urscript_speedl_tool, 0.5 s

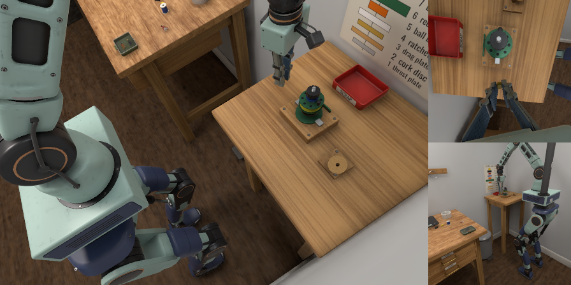R 68 562 468, -1 100 -1, -61 -1 -79, 14. Base. Camera 1479, -17 87 46, 98 19 0

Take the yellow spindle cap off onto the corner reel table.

speedl(in_tool([0.001, -0.001, 0.132, 0.00, 0.00, 0.00]), a=5)
rq_move(254)
set_base([0.000, 0.000, 0.000])
